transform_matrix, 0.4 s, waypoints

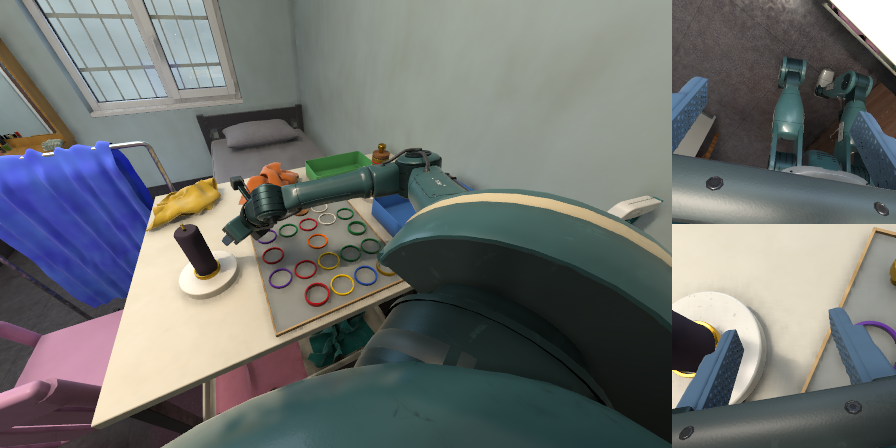R 562 -230 86, 70 12 -71, 17 -98 1, 67. L 351 225 343, 0 0 -100, 0 -100 0, 110. Base. Head -50 41. Camera 84 -64 489, 49 -58 -65, -76 -65 0
right matrix: 0.695 0.174 0.697 0.562 0.127 -0.985 0.119 -0.230 0.707 0.005 -0.707 0.086; gripper: 0.067
left matrix: 1.000 0.000 0.000 0.351 0.000 -1.000 0.000 0.225 0.000 0.000 -1.000 0.343; gripper: 0.110
base: 0.000 0.000 0.000
head: -0.868 0.711

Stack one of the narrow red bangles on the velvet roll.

right matrix: 0.681 -0.268 0.681 0.579 -0.188 -0.963 -0.191 -0.269 0.708 0.002 -0.706 0.095
head: -0.866 0.711
